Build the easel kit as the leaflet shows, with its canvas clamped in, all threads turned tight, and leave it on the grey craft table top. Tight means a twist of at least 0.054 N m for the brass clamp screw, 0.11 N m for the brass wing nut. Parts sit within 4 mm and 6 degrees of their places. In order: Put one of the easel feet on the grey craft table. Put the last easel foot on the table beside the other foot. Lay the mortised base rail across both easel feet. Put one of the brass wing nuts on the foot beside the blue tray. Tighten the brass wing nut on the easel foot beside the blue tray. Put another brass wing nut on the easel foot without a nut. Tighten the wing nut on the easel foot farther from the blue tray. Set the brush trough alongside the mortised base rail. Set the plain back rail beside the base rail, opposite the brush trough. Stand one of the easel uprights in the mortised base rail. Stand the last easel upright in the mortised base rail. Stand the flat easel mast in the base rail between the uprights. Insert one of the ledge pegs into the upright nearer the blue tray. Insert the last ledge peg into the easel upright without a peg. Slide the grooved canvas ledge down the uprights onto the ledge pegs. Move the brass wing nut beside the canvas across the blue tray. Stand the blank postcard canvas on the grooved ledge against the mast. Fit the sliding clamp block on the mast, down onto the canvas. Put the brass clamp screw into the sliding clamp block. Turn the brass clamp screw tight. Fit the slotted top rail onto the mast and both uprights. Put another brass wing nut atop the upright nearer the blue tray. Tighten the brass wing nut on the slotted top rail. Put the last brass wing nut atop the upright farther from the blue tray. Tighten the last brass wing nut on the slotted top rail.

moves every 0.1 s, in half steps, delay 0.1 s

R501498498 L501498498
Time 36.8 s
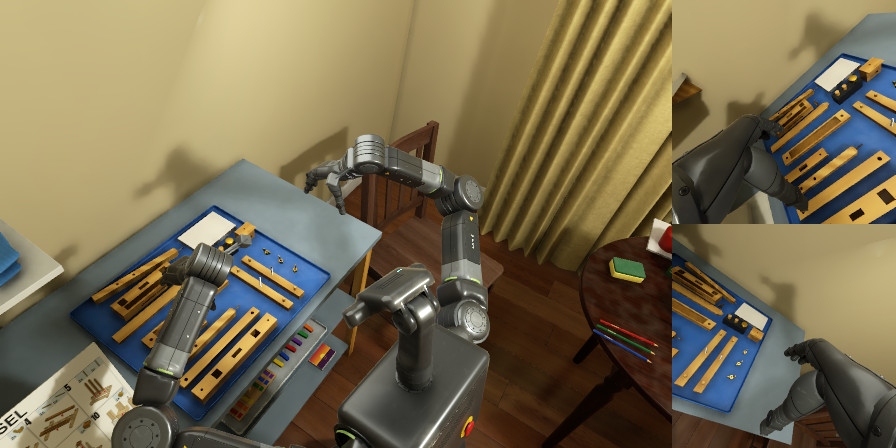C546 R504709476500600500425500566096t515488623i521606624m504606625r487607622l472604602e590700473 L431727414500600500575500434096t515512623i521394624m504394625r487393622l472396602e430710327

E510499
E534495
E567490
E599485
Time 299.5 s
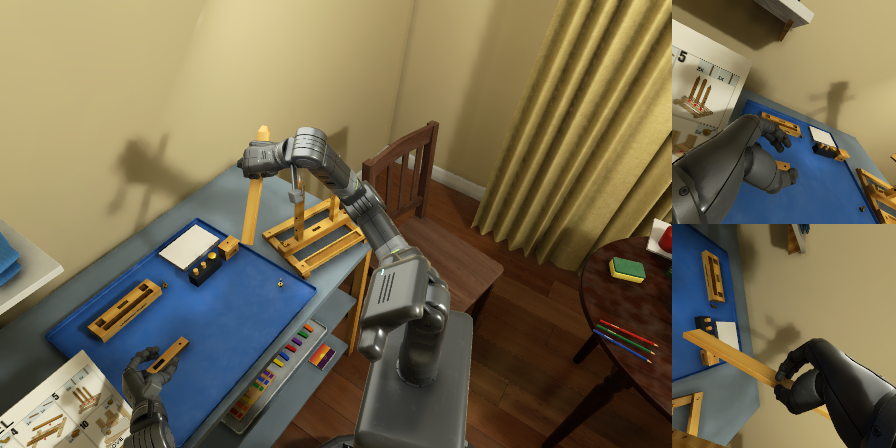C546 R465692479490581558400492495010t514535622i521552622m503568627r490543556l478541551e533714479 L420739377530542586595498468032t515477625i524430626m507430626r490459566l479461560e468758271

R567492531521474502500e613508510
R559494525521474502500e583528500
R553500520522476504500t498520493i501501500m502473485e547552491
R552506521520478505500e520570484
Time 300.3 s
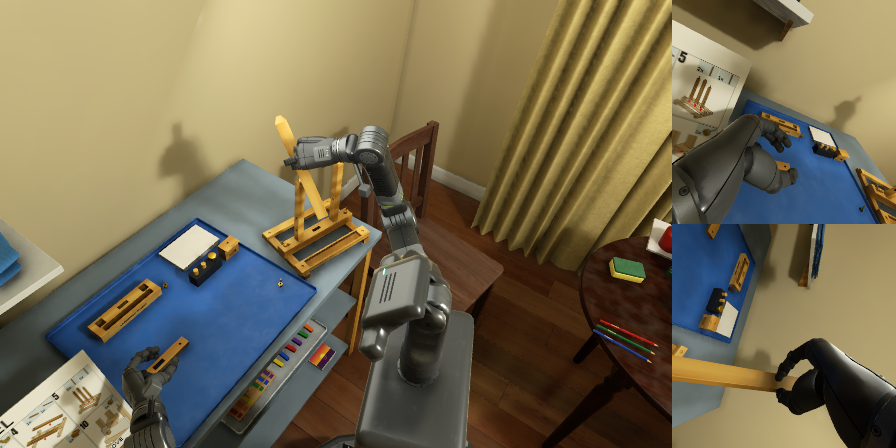C546 R489691492462558572410494457012t508533623i522551621m511567627r490543556l478541551e556732477 L420739377530542586595498468032t515477625i524430626m507430626r490459566l479461560e468758271

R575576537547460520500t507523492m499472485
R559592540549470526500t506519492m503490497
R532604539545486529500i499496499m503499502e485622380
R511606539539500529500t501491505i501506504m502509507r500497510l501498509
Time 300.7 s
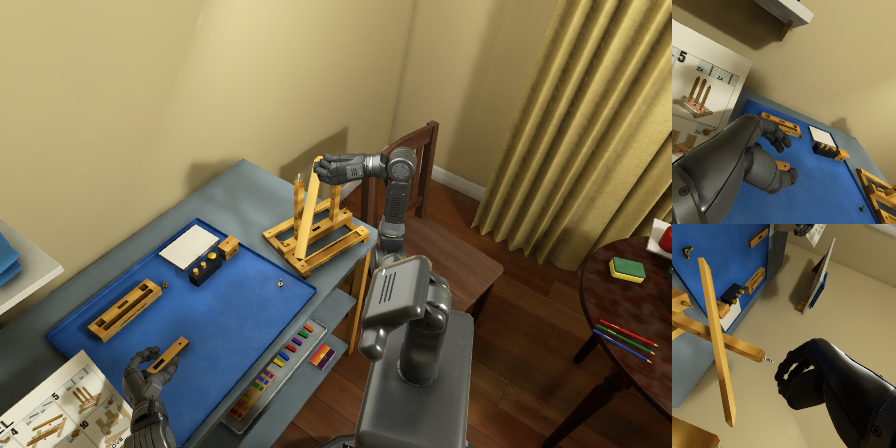C546 R503703499436528572425499434000t514546620i523552622m504549619r490543556l478541551e551759461 L420739377530542586595498468032t515477625i524430626m507430626r490459566l479461560e467758271

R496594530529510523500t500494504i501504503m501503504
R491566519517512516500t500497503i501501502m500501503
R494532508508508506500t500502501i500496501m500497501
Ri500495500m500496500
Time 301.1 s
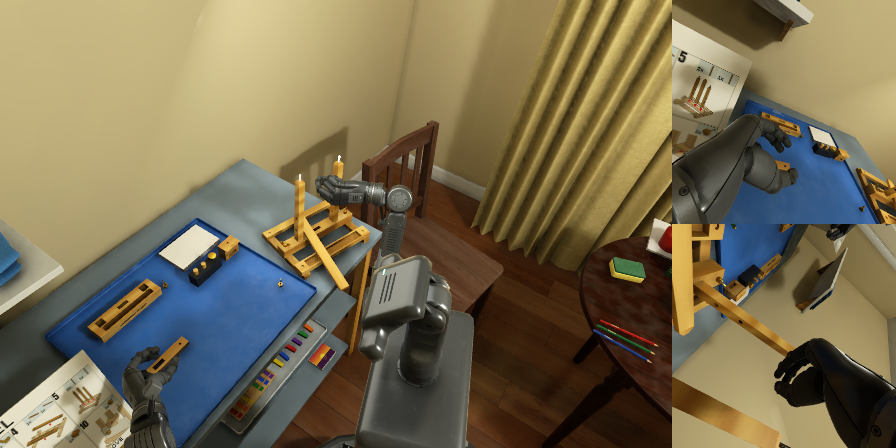C546 R503721506436501577423500436000t515541624i524557625m506554625r490540565l479539559e547775439 L420739377530542586595498468032t515477625i524430626m507430626r490459566l479461560e467758271

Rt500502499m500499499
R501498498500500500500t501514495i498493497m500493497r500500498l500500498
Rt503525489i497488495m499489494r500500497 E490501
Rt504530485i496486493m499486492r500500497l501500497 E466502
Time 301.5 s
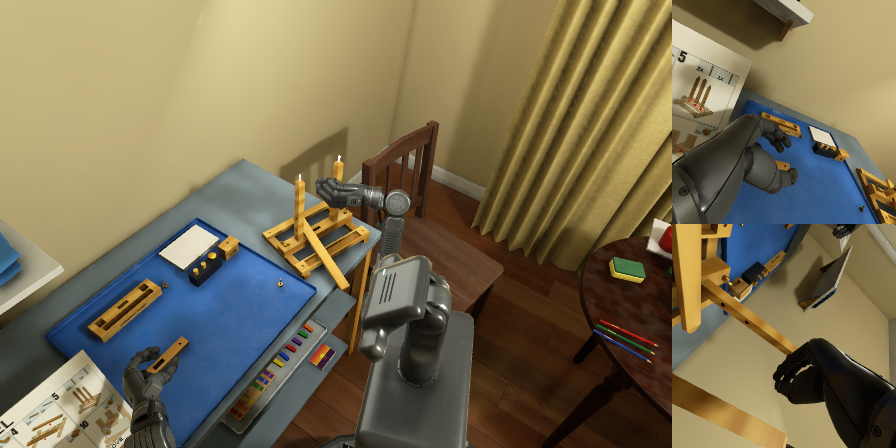C546 R503722507437500578422501437000t515543624i524552625m506552625r490540565l479539559e546776437 L420739377530542586595498468032t515477625i524430626m507430626r490459566l479461560e467758271

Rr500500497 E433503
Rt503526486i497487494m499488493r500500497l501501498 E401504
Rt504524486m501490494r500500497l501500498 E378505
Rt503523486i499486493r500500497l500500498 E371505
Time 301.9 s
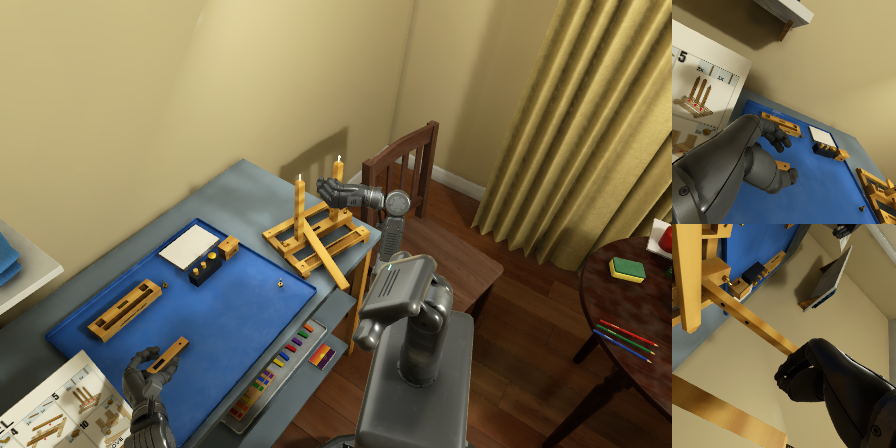C546 R503722507437500578422501437000t515549623i522554626m505548623r490540562l479540556e546776437 L420739377530542586595498468032t515477625i524430626m507430626r490459566l479461560e467758271

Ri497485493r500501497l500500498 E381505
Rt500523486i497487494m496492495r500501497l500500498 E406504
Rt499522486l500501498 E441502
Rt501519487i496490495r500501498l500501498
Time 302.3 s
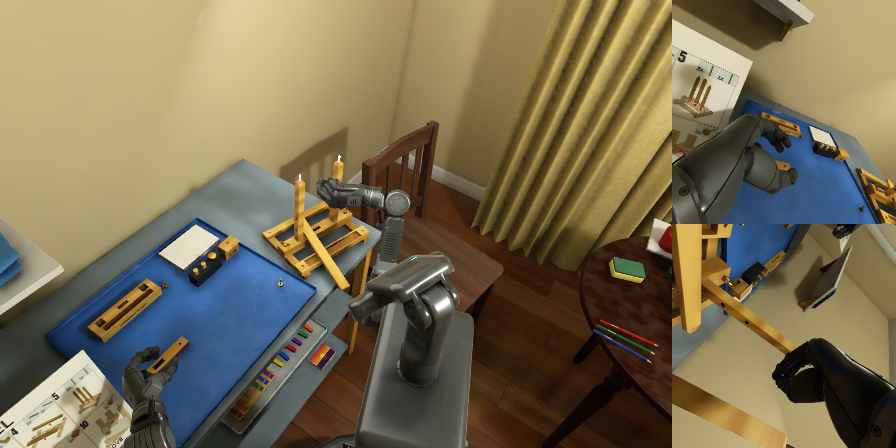C546 R503722507437500578422501437000t516551621i526552625m505547622r490541558l479540553e546776437 L420739377530542586595498468032t515477625i524430626m507430626r490459566l479461560e467758271

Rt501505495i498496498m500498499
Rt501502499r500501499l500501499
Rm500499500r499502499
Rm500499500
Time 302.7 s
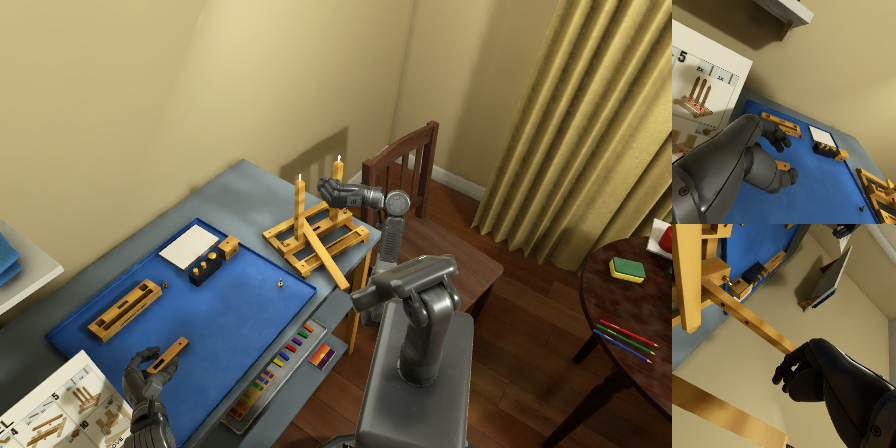C546 R503722507437500578422501437000t515564613i524545622m504542619r490542556l478542551e546776437 L420739377530542586595498468032t515477625i524430626m507430626r490459566l479461560e467758271

Rt501503498
R504498493t500502499i499498499
R521498470t499491504i501506501m501506502r500499502l500500501
R544498444t498468510i503520504m500519506r500498506l501498505
R558496428t497458510i504527504m500529506r500499506
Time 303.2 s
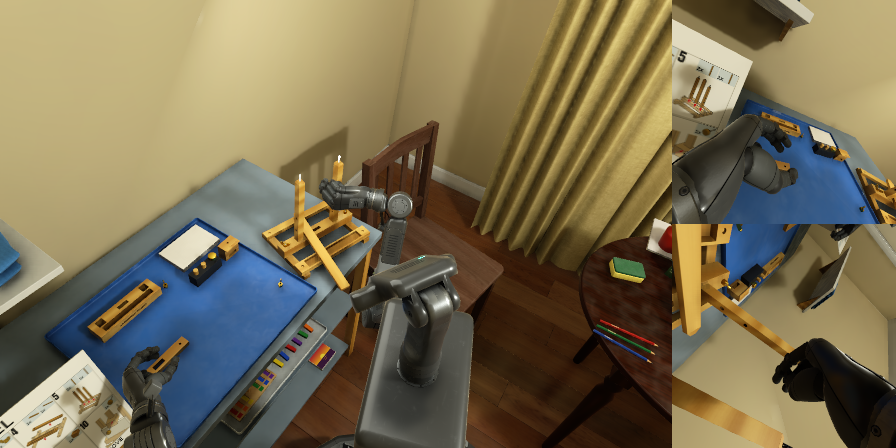C546 R506722503437500578422501437000t515562613i525548622m504544620r490542557l478542552e547777436 L420739378530542586595498468032t515477625i524430626m507430626r490459566l479461560e467758271

R555496429t496455509i503524503r500499507l501498506e520516465
R535498453t498473503i501515501m502519502
Rt501489501i498507500m502509500r500499503
Rt501498501i497502500r500500502l500500501
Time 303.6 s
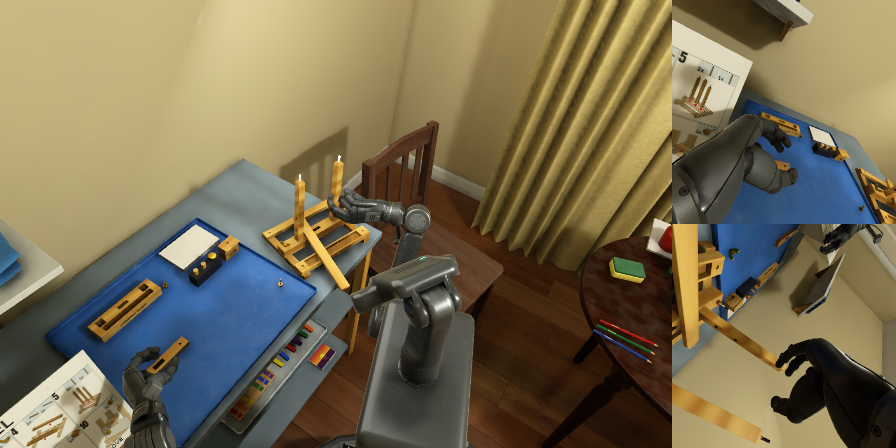C546 R515722492437500578422501437043t512517624i528576626m505574626r490541565l479539559e551780429 L420739377530542586595498468032t515477625i524430626m507430626r490459566l479461560e467758271

Rt501501500m500501499r500500501l500500501
R500498500t501501500
Rt501501500i499499500m500499500
hold
R499498497t501501500
hold
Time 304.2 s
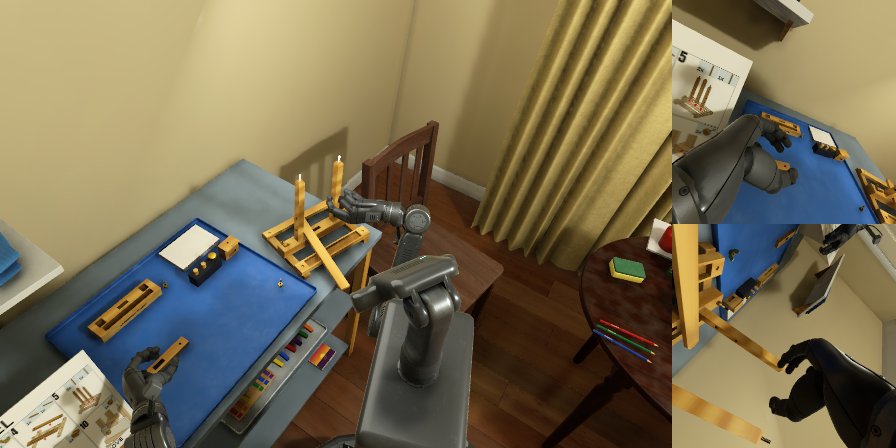C546 R515722492437500578422501437044t514517624i525576626m506576626r490541566l478539560e551780429 L420739377530542586595498468032t515477625i524430626m507430626r490459566l479461560e468758271

Rt501501500i499499499
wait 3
E509500
E532500
E565500
E595500
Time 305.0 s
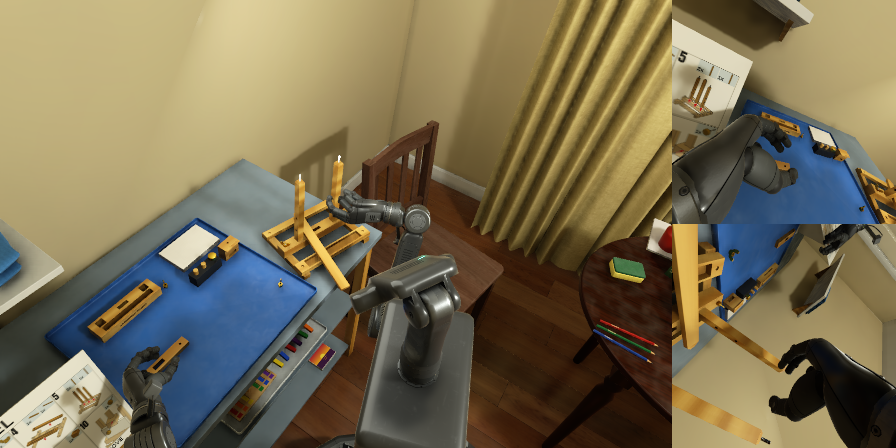C546 R515722492437500578422501437043t515518624i524575625m506575626r490541566l478539560e551780429 L420739377530542586595498468032t515477625i524430626m507430626r490459566l479461560e468758271

R499498497 E611500
E607500
E583500
hold
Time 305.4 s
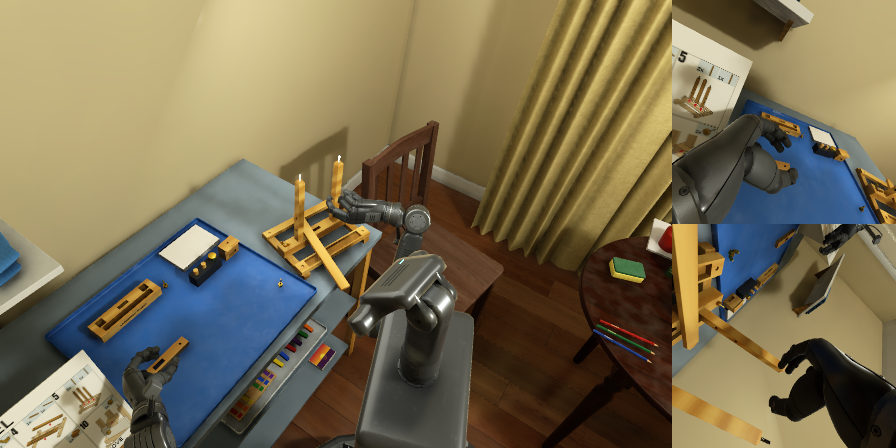C546 R515722492437500578422501437043t515518624i524575625m506575626r490541566l478539560e551780429 L420739377530542586595498468032t515477625i524430626m507430626r490459566l479461560e468758271

hold
hold
hold
hold
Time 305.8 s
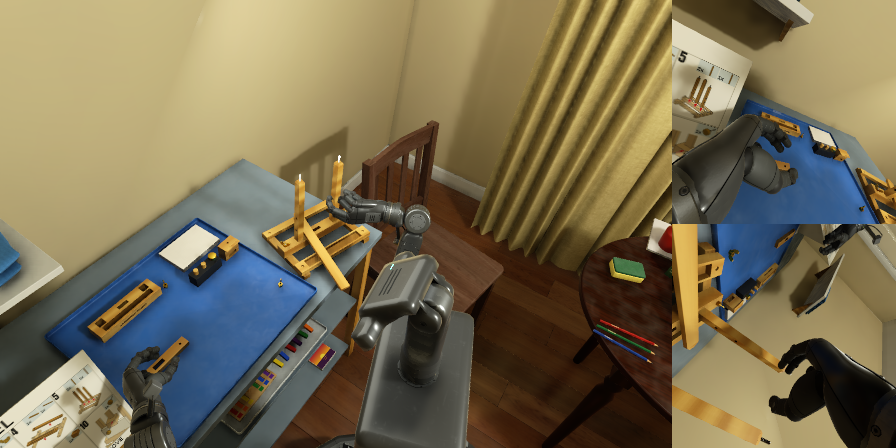C546 R515722492437500578422501437043t515518624i524575625m506575626r490541566l478539560e551780429 L420739377530542586595498468032t515477625i524430626m507430626r490459566l479461560e468758271

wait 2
B500499498
B499494489
B498487475
B497478460
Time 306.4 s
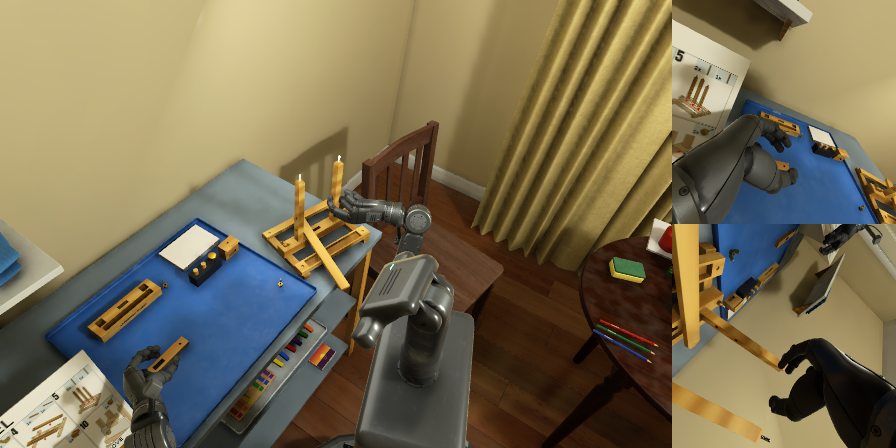C546 R517722492438500578422501438043t515518624i524575625m506575626r490541566l478539560e552780430 L420739379531541586594498467032t515477625i524430626m507430626r490459566l479461560e467758272

B496472448
B495466438
B494462430
B494460426
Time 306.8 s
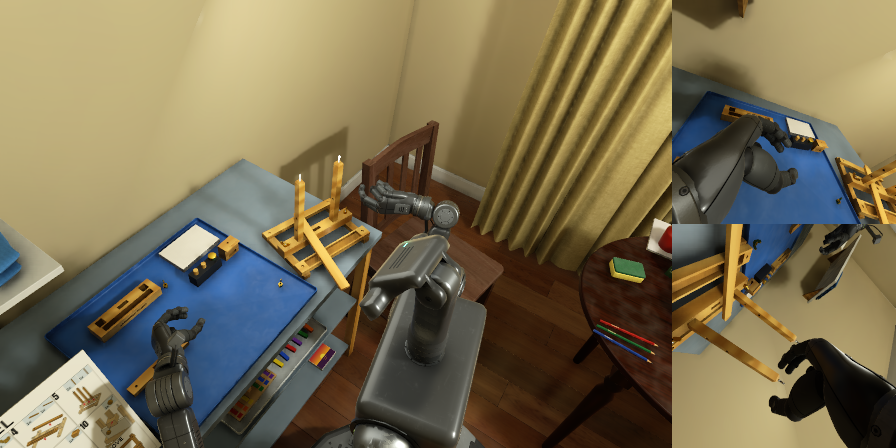C546 R543722506450500587413501450043t515518624i524575625m506575626r490541566l478539560e570780438 L432739407543541580589498454032t515477625i524430626m507430626r490459566l479461560e462758295

B493460425
B493462428
R501496496 B494465434
B495470443
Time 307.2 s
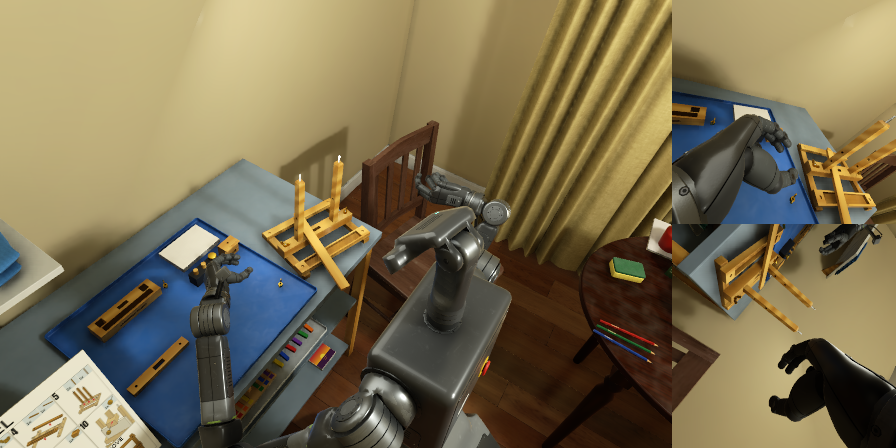C546 R587722519470500595405501470043t515518624i524575625m506575626r490541566l478539560e598780447 L457739447559542569576498435032t515477625i524430626m507430626r490459566l479461560e462758330

B496475453
B498482466
B499490481
hold
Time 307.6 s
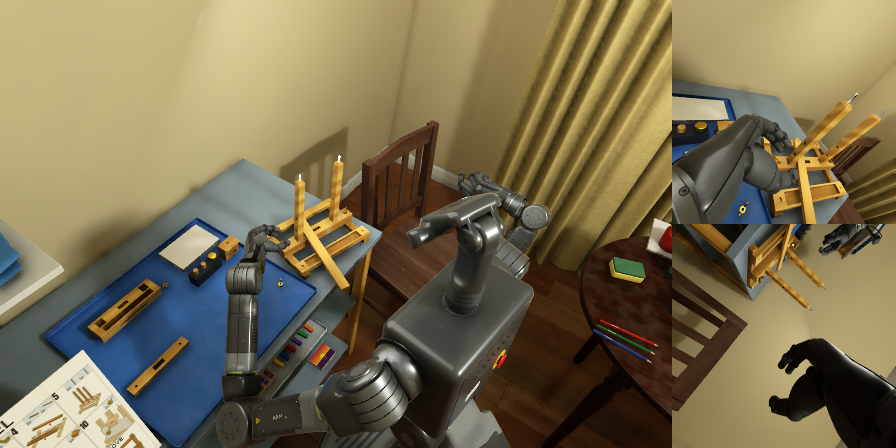C546 R617722521484500599401501484043t515518624i524575625m506575626r490541566l478539560e617780449 L477739469569542560566498425032t515477625i524430626m507430626r490459566l479461560e465758353

hold
hold
hold
hold
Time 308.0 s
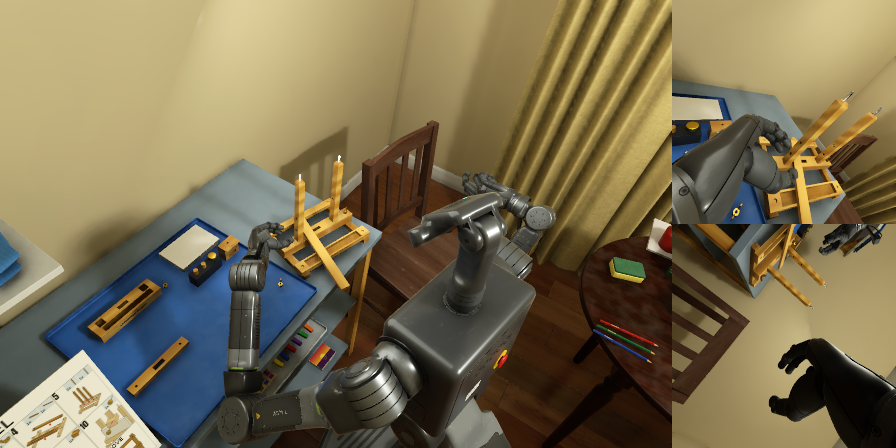C546 R618722520485500599401501485043t515518624i524575625m506575626r490541566l478539560e618780449 L478739470569541559566498424032t515477625i524430626m507430626r490459566l479461560e466758354

hold
hold
hold
R489500507492498497500
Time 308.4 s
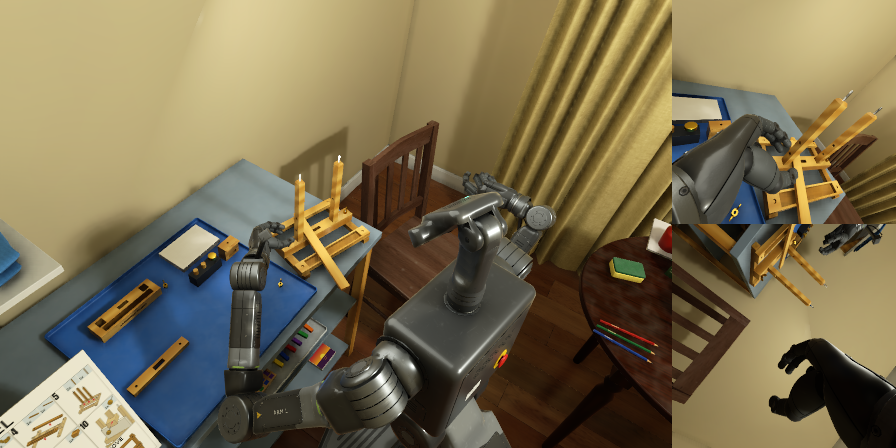C546 R618722521485500599401501485043t515518624i524575625m506575626r490541566l478539560e618780449 L479739470569542559565498424032t515477625i524430626m507430626r490459566l479461560e466758354

R475504517479494496500
R454516528462486493500
R436530531450478490500e566470534
R421546521443472486500e574466529
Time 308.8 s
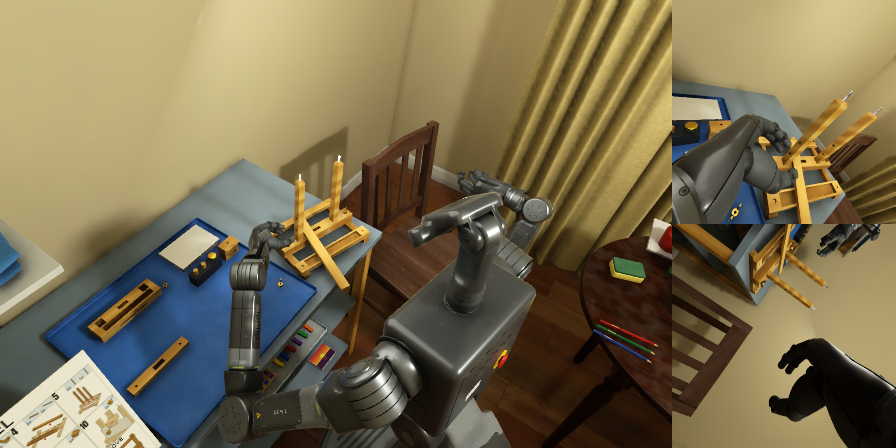C546 R614724524481513597402501481043t515518624i524575625m506575626r490541566l478539560e623778452 L479739470569542559565498424032t515477625i524430626m507430626r490459566l479461560e466758354

R412558509441468485500e579462521
R404560492447470483500e564464519
R398558479454474483500
R392550468461478483500
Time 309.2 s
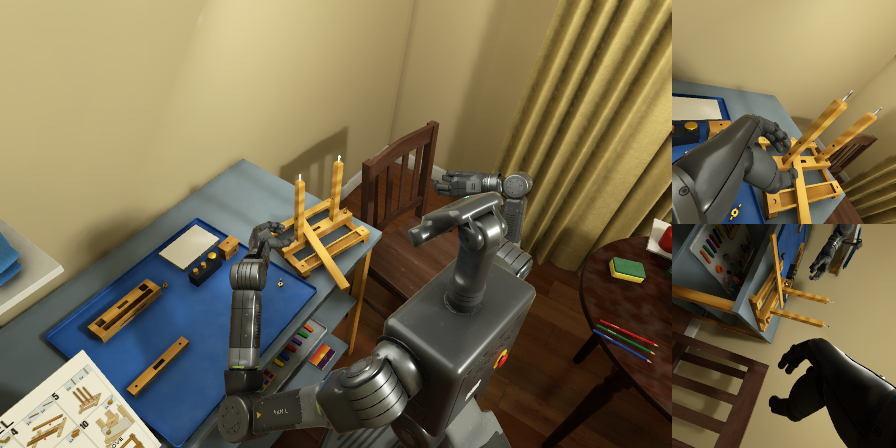C546 R596736526467552579408500461043t515518624i524575625m506575626r490541566l478539560e637771457 L479739470569542559565498424032t515477625i524430626m507430626r490459566l479461560e466758354

R388544464466484483500
R383534458473488483500
R381528452477492484500e462490542
R382520450481496486500e447494543
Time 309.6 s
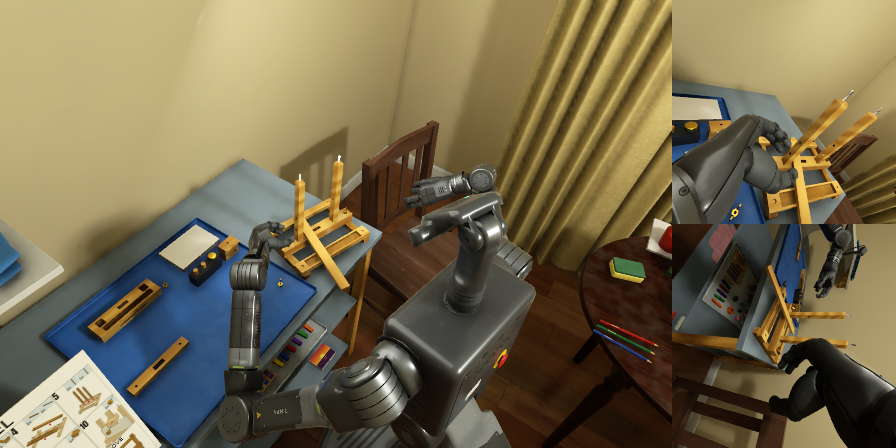C546 R574747519467573559413500451043t515518624i524575625m506575626r490541566l478539560e637767464 L479739470569542559565498424032t515477625i524430626m507430626r490459566l479461560e466758354

R379516448482498487500e435494544
R380510447484500488500e425492541
R380510447483500489500e412494535
R380508447483500489500e400496528
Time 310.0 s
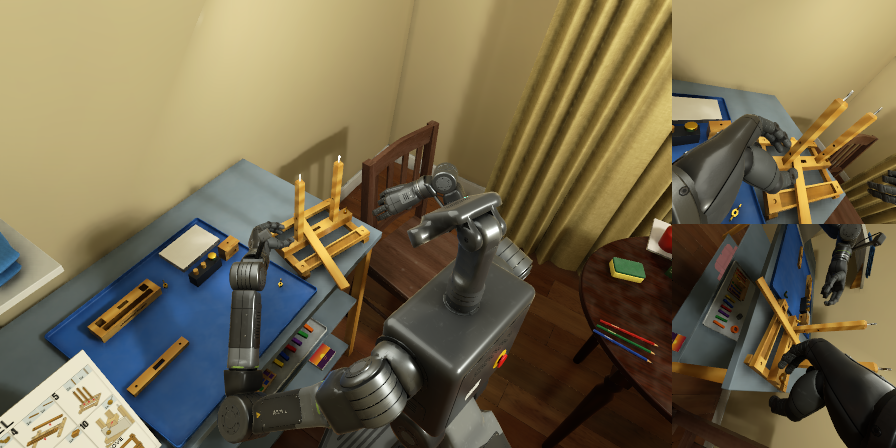C546 R551752509475584549414503450043t515518624i524575625m506575626r490541566l478539560e625765473 L479739470569542559565498424032t515477625i524430626m507430626r490459566l479461560e466758354

R378508446484500492500e394496519
R378508446484500492500e390496510
R383512446481500493500e394496500
R388514449480498495500e399494491
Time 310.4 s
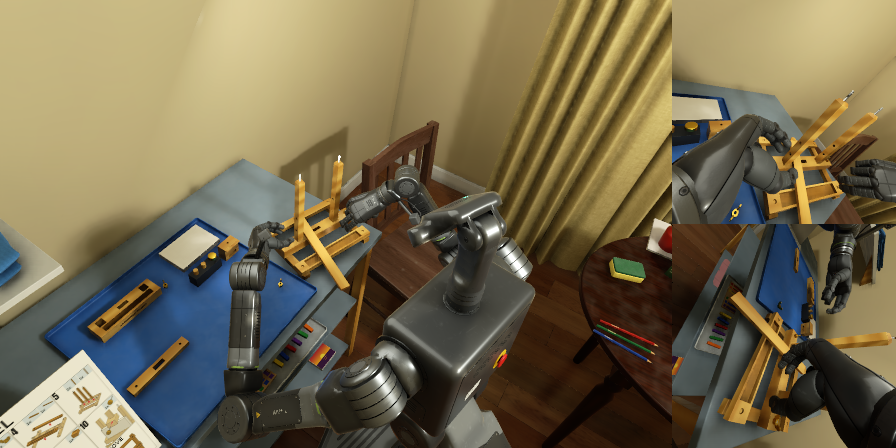C546 R527755499482590539413504450043t515518624i524575625m506575626r490541566l478539560e604764477 L478739470569542559565498424032t515477625i524430626m507430626r490459566l479461560e466758354

R398514453479496496500e410494486
R421512465482496498500
R449508475486496500500
R477502488
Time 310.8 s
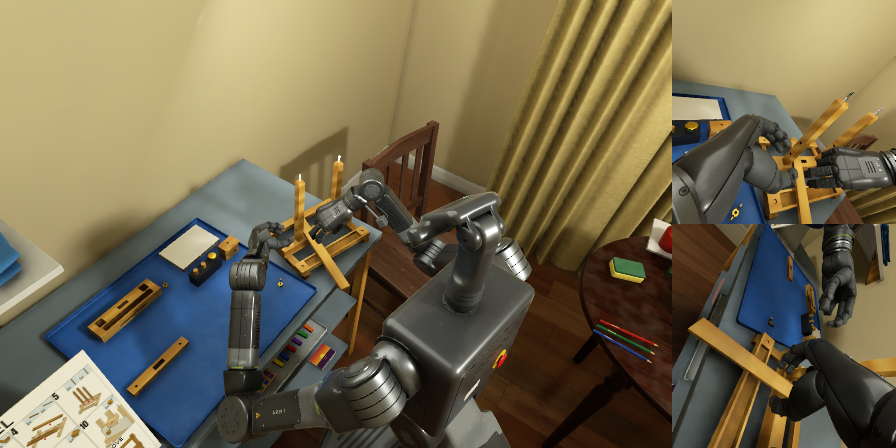C546 R507759489486596525414501448043t515518624i524575625m506575626r490541566l478539560e586763475 L478739470569541559565498424032t515477625i524430626m507430626r490459566l479461560e466758354

R493500496
R501498498
hold
hold
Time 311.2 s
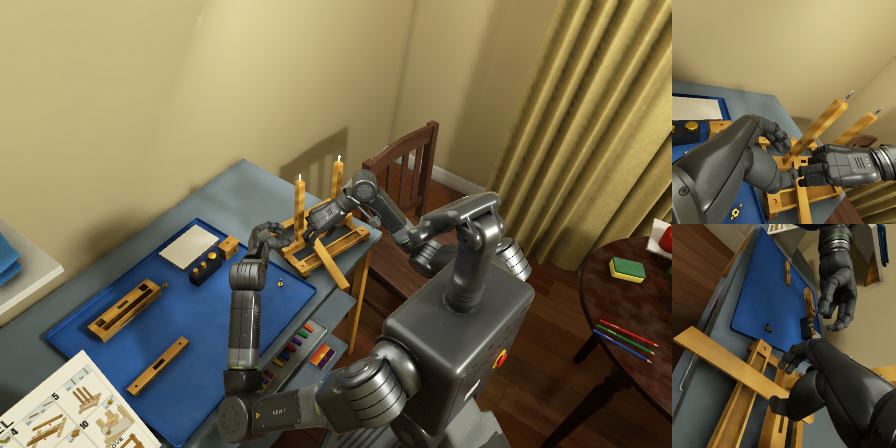C546 R503759488485596522415498447043t515518624i524575625m506575626r490541566l478539560e584762474 L478739470569542559565498424032t515477625i524430626m507430626r490459566l479461560e466758354

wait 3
R503500499
hold
R502498501
hold
hold
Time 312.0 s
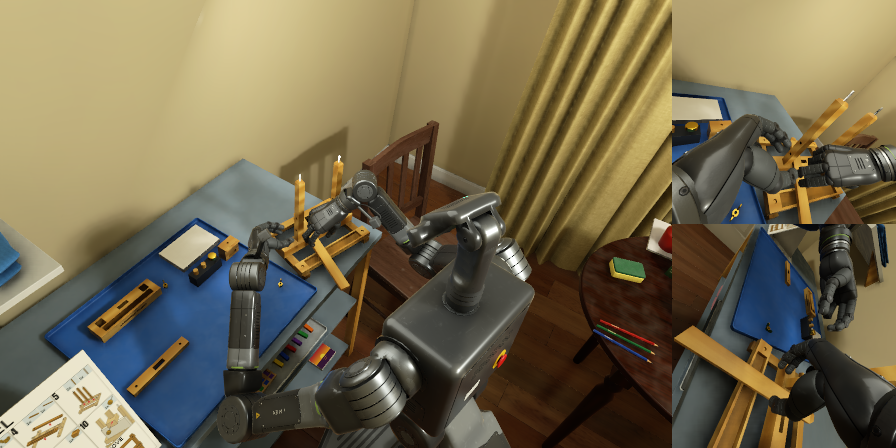C546 R504759488485596522415498447043t515518624i524575625m506575626r490541566l478539560e584763474 L478739470569542559565498424032t515477625i524430626m507430626r490459566l479461560e466758354

R501524503
R500548507
R501558506501500498500
R502544501
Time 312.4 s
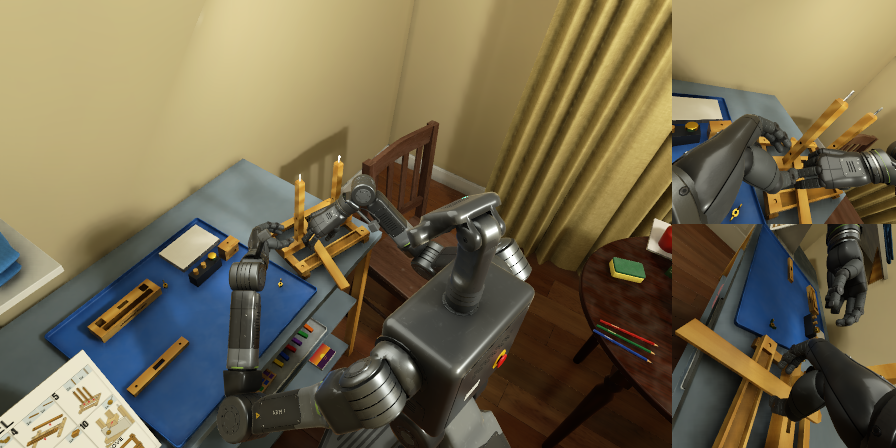C546 R503764489485596522415498447043t515518624i524575625m506575626r490541566l478539560e586764473 L478739470569541559565498424032t515477625i524430626m507430626r490459566l479461560e466758354

R501524498
R501508498
hold
R501498498
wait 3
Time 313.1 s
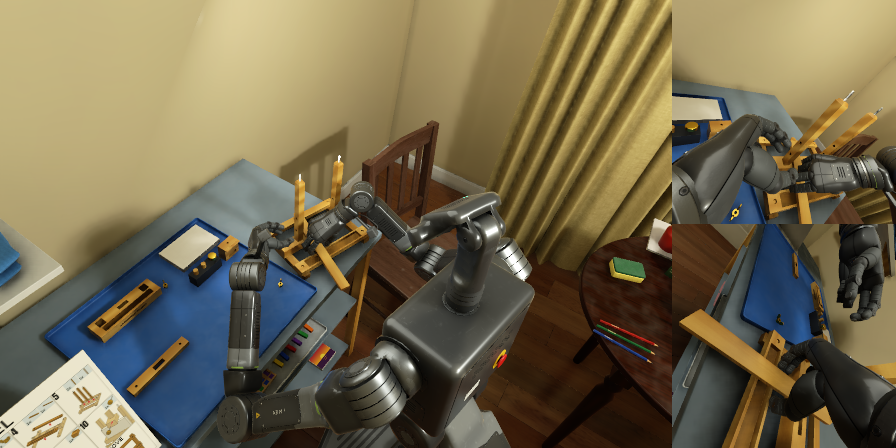C546 R503771489485596522415499447043t515518624i524575625m506575626r490541566l478539560e589766472 L478739470569541559565498424032t515477625i524430626m507430626r490459566l479461560e466758354

hold
R499496497
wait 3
Rt500504500i500496500m500494499
hold
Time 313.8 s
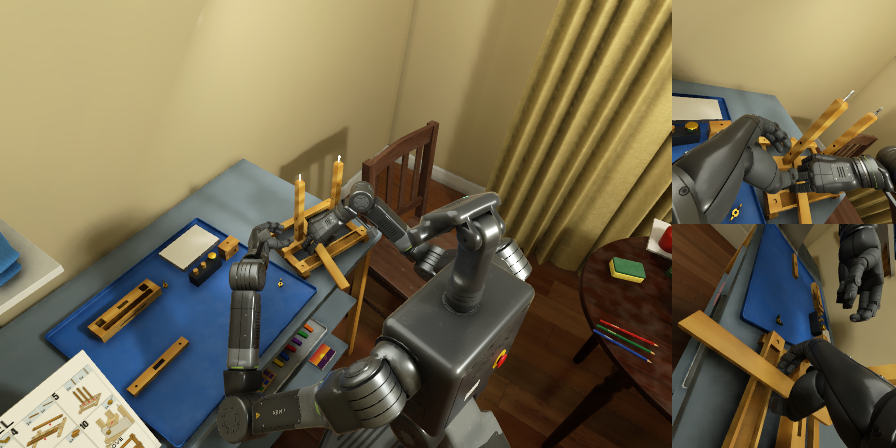C546 R503770489485596522415499447042t515518624i524575625m506575626r490541566l478539560e588766471 L478739470569541559565498424032t515477625i524430626m507430626r490459566l479461560e466758354

Rt500504500i500496500m500494499
Rt500504500i500496500m500496500
Rt500504500i500496500m500496500
Rt500504500i500496500m500496500
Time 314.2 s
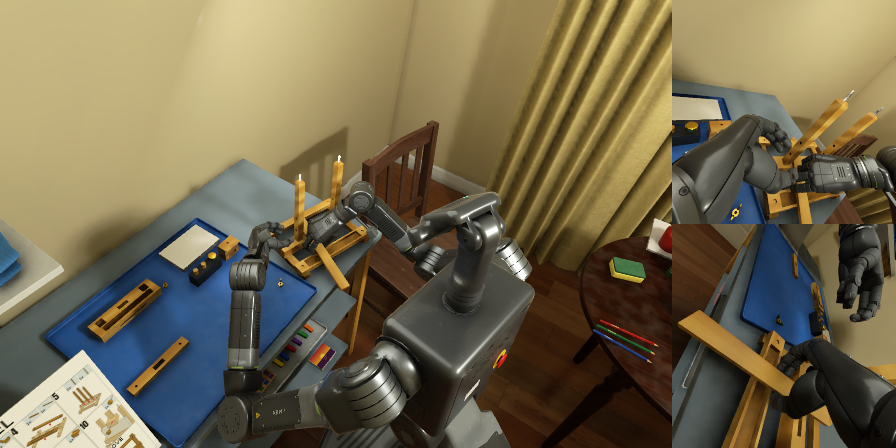C546 R503770489485596522415499447031t515523624i524570625m506568625r490541566l478539560e588766471 L478739470569541559565498424032t515477625i524430626m507430626r490459566l479461560e466758354

Rt500501500i500496500m500499500
Rt500499500i500496500m500501500
Rt500506499i500499500m500498499
Rt502520495i499494498m500491497r500500498l501500498
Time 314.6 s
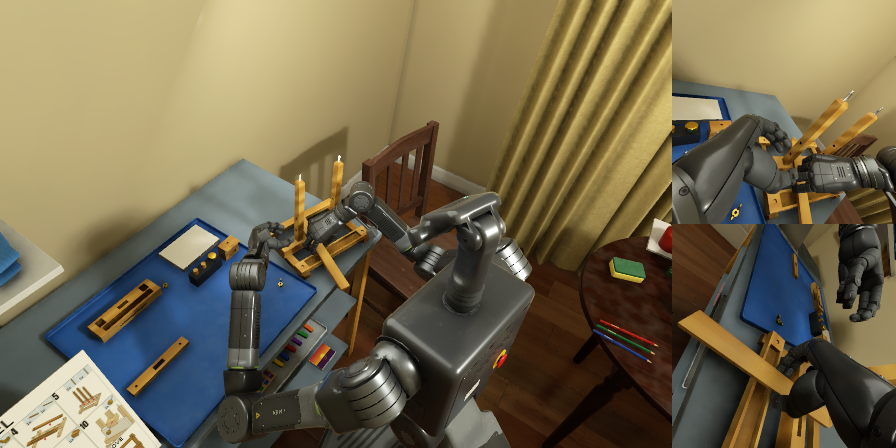C546 R503770489485596522415499447029t515523625i524566625m506567625r490541566l478539560e588766471 L478739470569541559565498424032t515477625i524430626m507430626r490459566l479461560e466758354

Rt503531490i498488496m500486495r500500497
Rt504533487i498484494m500484493l501500497
Rm499483493r500500497
Ri498483495r500500497l501500497
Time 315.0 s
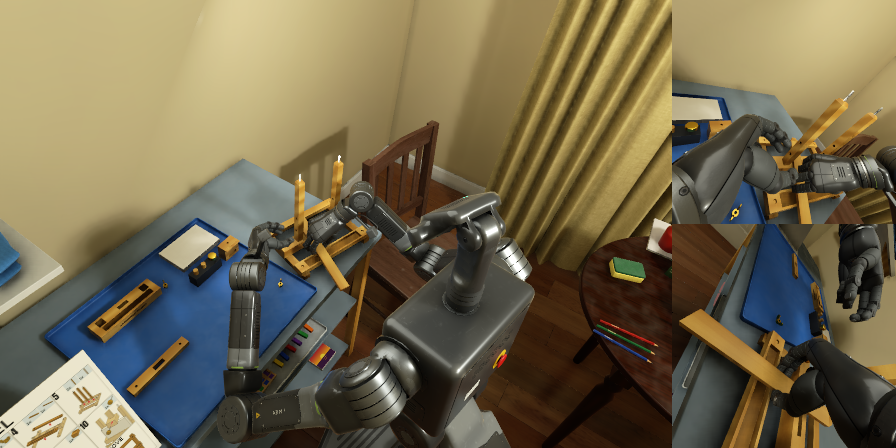C546 R503770489485596522415499447024t515527624i524566625m507566625r490540563l479539557e588766471 L478739470569542559565498424032t515477625i524430626m507430626r490459566l479461560e466758354

hold
Rr500500497l500500498
Rl500500498
hold
R503492499r500501498l500501498 L502506501495498504500
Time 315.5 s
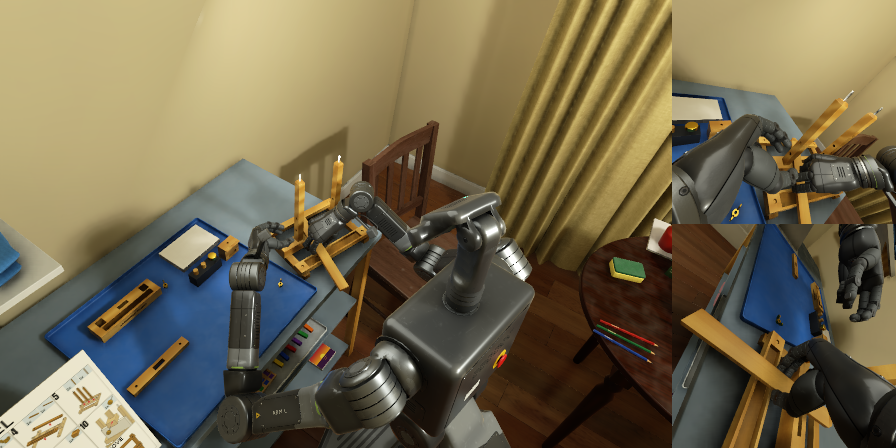C546 R503770489485596522415499447024t515527624i524566625m506566625r490540559l479539553e588766471 L478739470569541559565498424032t515477625i524430626m507430626r490459566l479461560e466758354

R503482499 L502514501489496510500
R503462499502500501500 L501526503482492517500
R506446501505500503500t503531488r500501499l500501499 L498538503475490525500
R514438508512498507500 L497546505470488529500
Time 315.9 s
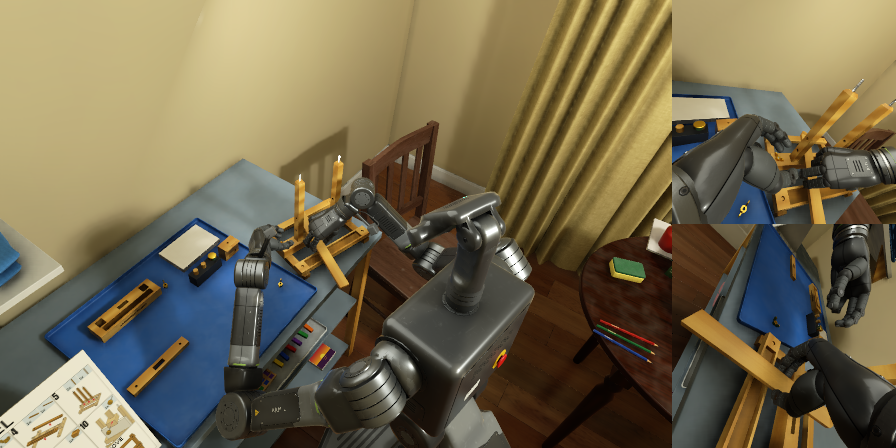C546 R503766489485596523415499447024t515527624i524566625m506566625r490541557l479540552e587765473 L478743471563552557568497427032t515477625i524430626m507430626r490459566l479461560e465757355

R519436514522496514500e508490514 L497550508468488532500
R521438520532494520500r500501499l500501499 L499552509468488532500
R518440521539494524500 L499552509468486532500
R510438522540494527500 L499550506469486530500
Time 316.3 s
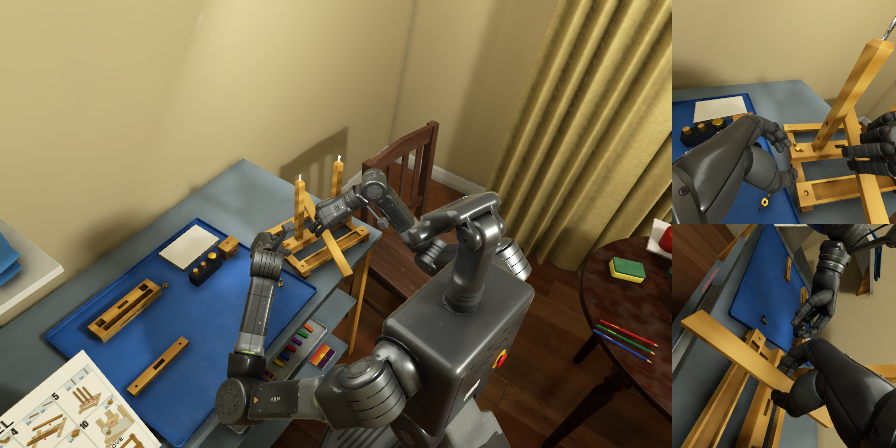C546 R506753493474588539417499445024t515527624i524566625m506566625r490542556l478541551e589763476 L476755472545575548575497434032t515477625i524430626m507430626r490459566l479461560e464754361

R502436523540494530500 L499544506471488527500
R497438524539494532500 L500536504477492521500
R495442523539494532500 L500524504486494515500
R494448525539494532500e524512491 L500512500492498509500
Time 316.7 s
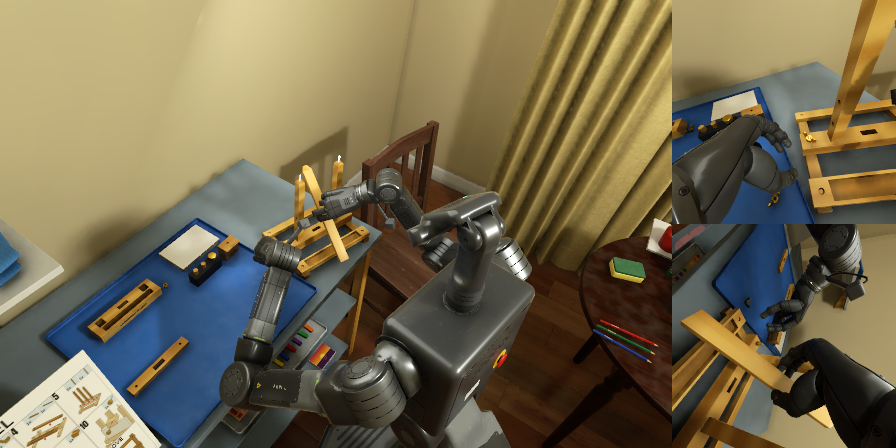C546 R506740498456567559419498441024t515527624i524566625m506566625r490543556l478542550e595762478 L475764473528589536580499440032t515477625i524430626m507430626r490459566l479461560e465753369

R494456525540494530500e526516485
R495464523540496530500
R496472521542498531500
R498480515540498530500 L501498498
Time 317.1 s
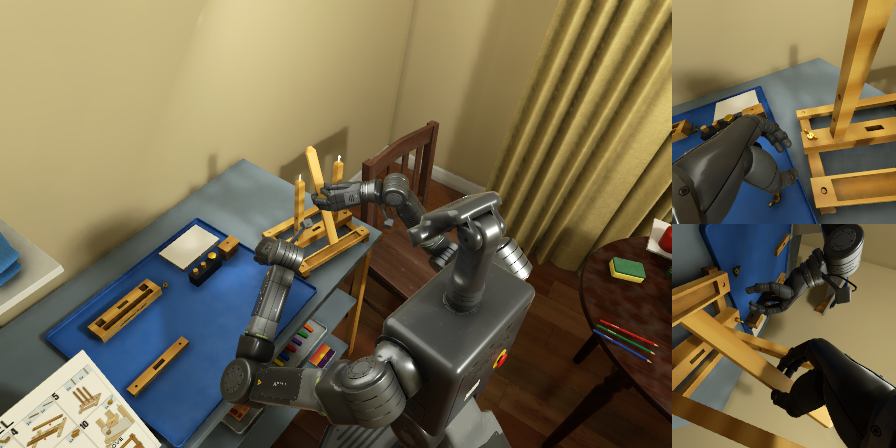C546 R504731504442538572422499438024t515527624i524566625m506566625r490543556l478542550e600765475 L475765473525591534580500440032t515477625i524430626m507430626r490459566l479461560e465752370

R497484512540496530500
R496486507540496530500e535522470
R493492503538498526500
R492504497531498519500
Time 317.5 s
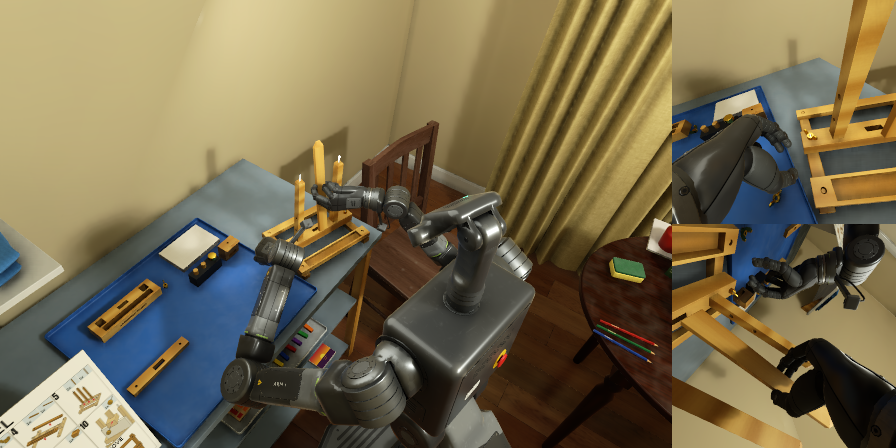C546 R503727507436504577423500436024t515527624i524566625m506566625r490543556l478542550e608770470 L475766473525591534580500440032t515477625i524430626m507430626r490459566l479461560e465752370

R493516496520498513500
R498522496510500506500t502531488i498483494
R499516497
R501508498502500501500
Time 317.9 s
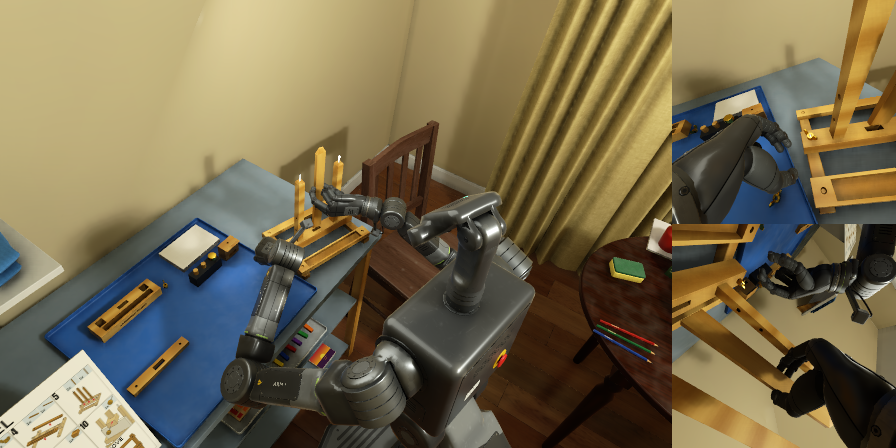C546 R502729507436490576423503436024t515527624i524566625m506566625r490543556l478542550e613772467 L475765473525591534580500440032t515477625i524430626m507430626r490459566l479461560e465752370

hold
hold
hold
R511504490505498510500
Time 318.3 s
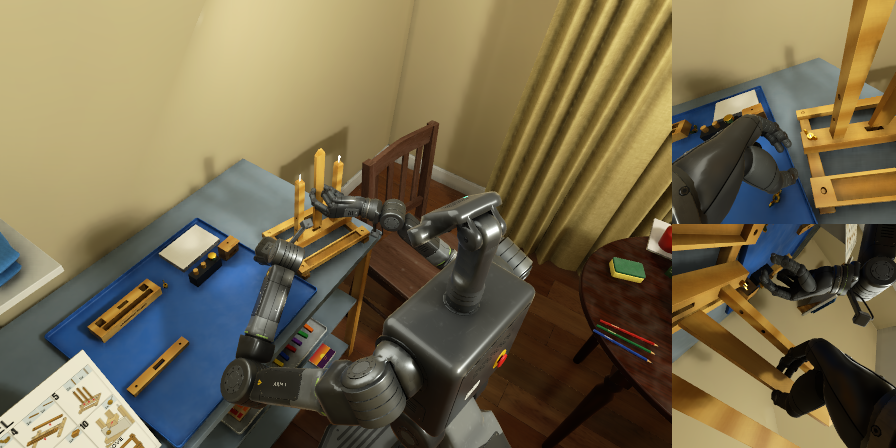C546 R502730507436489576423503436024t515527624i524566625m506566625r490543556l478542550e614772466 L475765473525591534580500440032t515477625i524430626m507430626r490459566l479461560e465752370

R522510483511498521500
R532516480512498526500
R530512481512498526500
R520508487508498517500
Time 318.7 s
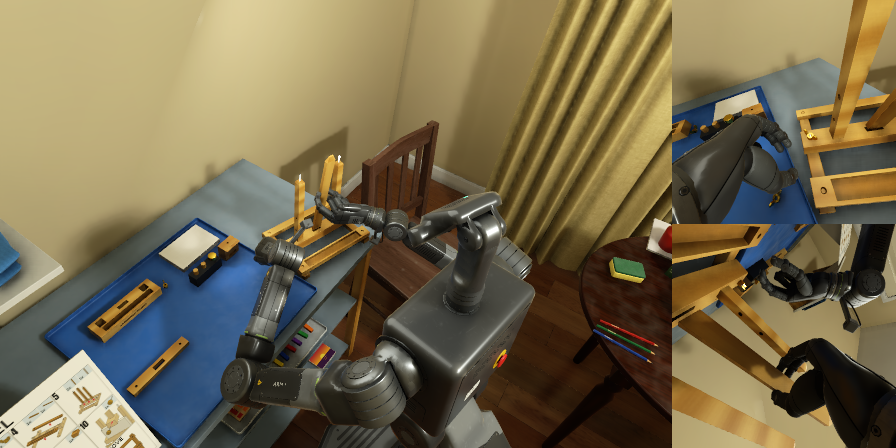C546 R506732504437476574424496435024t515527624i524566625m506566625r490543556l478542550e622772465 L475765473525591534580500440032t515477625i524430626m507430626r490459566l479461560e465752370

hold
R499496497501500503500
hold
hold
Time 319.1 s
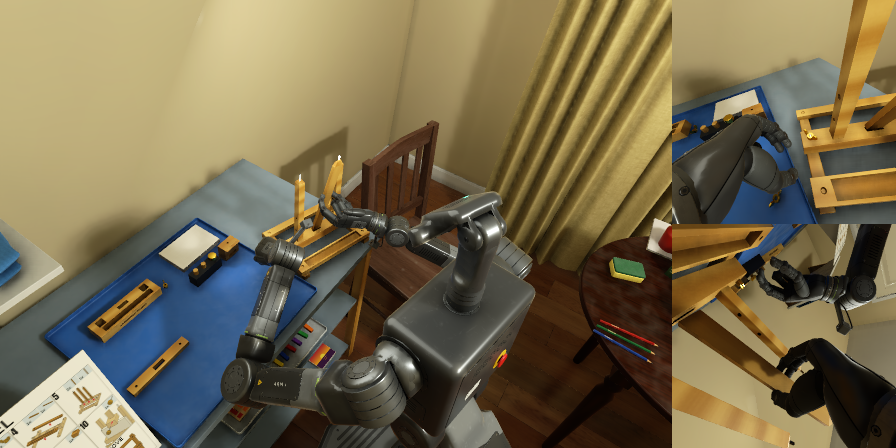C546 R508733503439470573425494434024t515527624i524566625m506566625r490543556l478542550e628769466 L475766473525591534580500440032t515477625i524430626m507430626r490459566l479461560e465752370

R501498498
R501500498502502501500
R501502498
R499504497
R501502498
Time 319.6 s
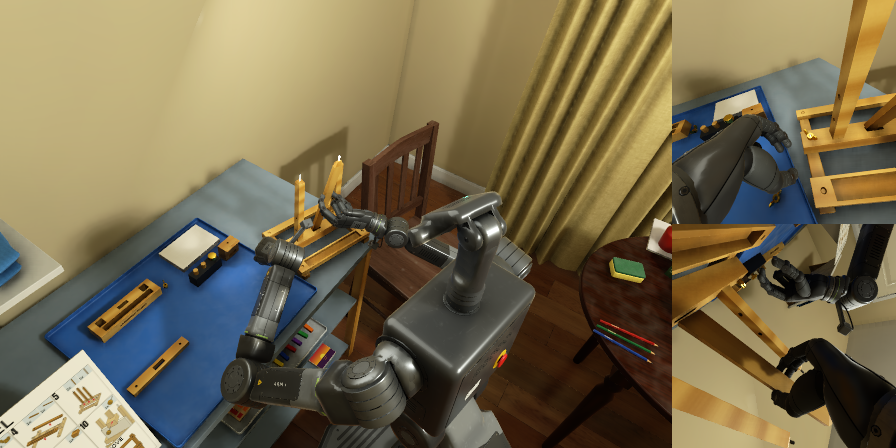C546 R508733503439470573424494435024t515527624i524566625m506566625r490543556l478542550e627770465 L475765473525591534580500440032t515477625i524430626m507430626r490459566l479461560e465752370

hold
hold
R500498496501500498500
R497498493503502495500
R494498491506502494500
